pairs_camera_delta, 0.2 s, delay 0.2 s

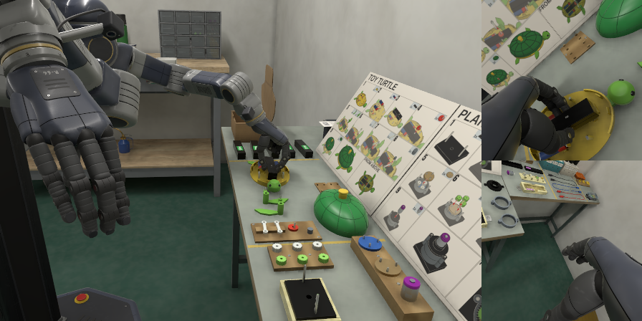R -163 38 396, -3 92 38, 70 29 -65, 96, tips 15 -12 123, 21 106 124, 4 106 125, -13 107 122, -28 104 102. L 85 16 1022, -9 92 37, -100 -6 -7, 20, tips 15 -29 124, 24 -64 126, 7 -65 125, -10 -43 56, -22 -42 51. Camera 436, 3 -92 -38

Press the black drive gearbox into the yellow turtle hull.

R: position x=+0 y=+0 z=+0 | L: position x=+2 y=+1 z=+0 rotation rx=+0.4 ry=+0.6 rz=-1.3 grip=-15 thumb thumb_x=+2 thumb_y=-13 thumb_z=-3 index index_x=-1 index_y=+8 index_z=-2 middle middle_x=+0 middle_y=+6 middle_z=-2 ring ring_x=+0 ring_y=+0 ring_z=+0 little little_x=+1 little_y=+0 little_z=+0
